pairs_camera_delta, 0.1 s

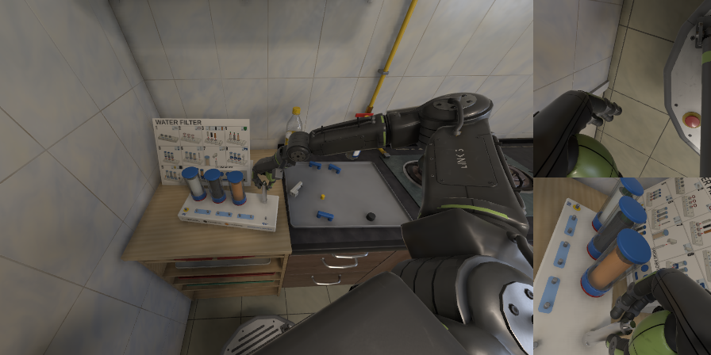R -9 30 647, 1 71 70, -89 -32 33, 15, tips 15 32 124, 23 62 125, 6 61 126, -10 40 66, -22 39 59. L -236 809 549, 54 84 1, 70 -43 -58, 96, tips 15 12 123, 21 -106 124, 4 -106 125, -13 -107 122, -28 -104 102. Base. Head -25 45. Camera 1447, 0 -71 -71

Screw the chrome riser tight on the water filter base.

R: position x=+0 y=+2 z=+0 rotation rx=+0.0 ry=+4.2 rz=+4.0 grip=-4 thumb thumb_x=+0 thumb_y=+3 thumb_z=+1 index index_x=+0 index_y=-4 index_z=+1 middle middle_x=+0 middle_y=+1 middle_z=+0 ring ring_x=+0 ring_y=+0 ring_z=+0 little little_x=+0 little_y=+0 little_z=+0 | L: position x=+1 y=+0 z=+0 | base forward=+0 left=+0 turn_left=+0.0 | head pan=+0.1 tilt=+0.0
